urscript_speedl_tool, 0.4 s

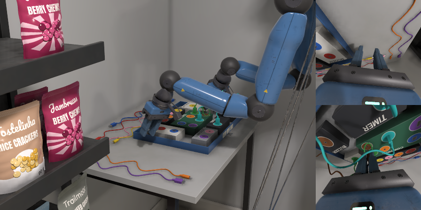R 213 577 1676, -33 87 38, -75 0 -66, 10. L -43 588 1400, -37 92 12, -75 -22 -62, 33. Base. Camera 1468, 0 33 95, 100 1 0

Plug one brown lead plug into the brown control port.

speedl(in_tool([0.011, -0.003, 0.017, 0.00, 0.00, 0.00]), a=5) # right
rq_move(255) # right
speedl(in_tool([0.000, 0.000, 0.000, 0.00, 0.00, 0.00]), a=5) # left
rq_move(166) # left
set_base([0.000, 0.000, 0.000])
